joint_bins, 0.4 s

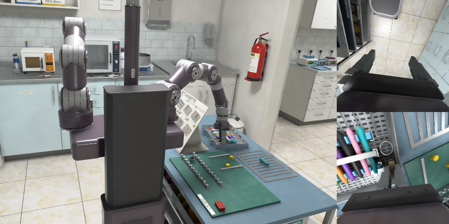R joints 65 57 31 57 -22 42 -127, 207 -626 41, -26 -3 -97, -95 19 25, 15. L joints -7 15 28 110 0 27 7, 386 148 199, 0 0 -100, 0 100 0, 94. Torso joints 829. Base. Camera -1034 251 776, 86 -36 -36, -36 -93 7

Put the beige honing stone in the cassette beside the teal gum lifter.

128 132 127 125 128 127 128 0 128 128 128 128 128 128 128 255 128 128 128 128
